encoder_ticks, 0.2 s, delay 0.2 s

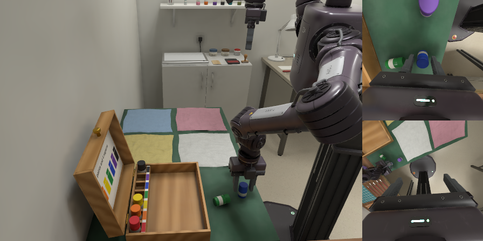R joints 162 20 -112 121 -53 60 -162, 308 -20 467, 0 0 -100, 0 -100 0, 110. L joints 70 77 -114 126 -55 -29 59, 262 289 40, 0 0 -100, -95 -30 0, 45. Torso joints 808. Base. Camera 312 969 681, 22 -84 -50, -97 -25 1
3896,2270,775,3420,1443,2731,209,110,2840,2921,750,3485,1427,1723,2721,45,808,0,0,2048

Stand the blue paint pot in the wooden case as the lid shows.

3896,2270,775,3420,1443,2731,208,110,2840,2923,751,3485,1427,1725,2719,24,808,0,0,2048
